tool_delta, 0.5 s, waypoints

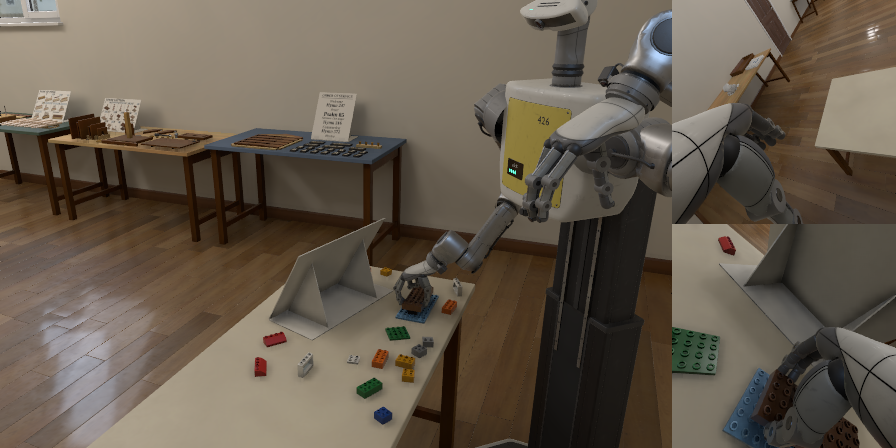R 231 864 1617, 0 100 1, -92 0 40, 58, tips 13 13 134, 26 87 136, 7 88 135, -11 47 60. L 317 250 748, 0 100 0, 95 0 32, 104, tips 9 10 133, 25 -112 135, 6 -113 135, -11 -113 131. Base. Camera 917, -1 34 94, 100 2 0

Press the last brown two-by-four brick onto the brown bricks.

R500500505500500500485t501527495i498486498m499486497r500500500 B500500500
